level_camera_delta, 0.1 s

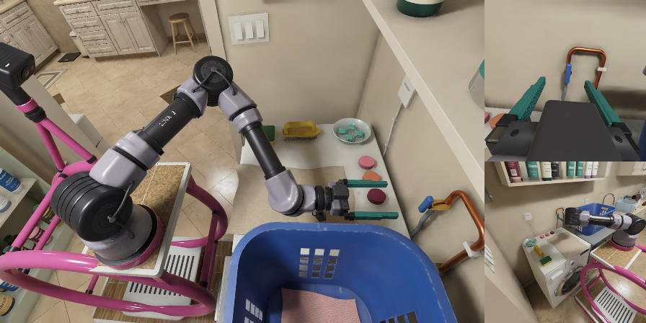R 288 580 328, 100 0 -9, -9 -2 -100, 80. Camera 1639, -10 76 64, 99 13 0

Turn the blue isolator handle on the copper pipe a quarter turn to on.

R462488512500500500500
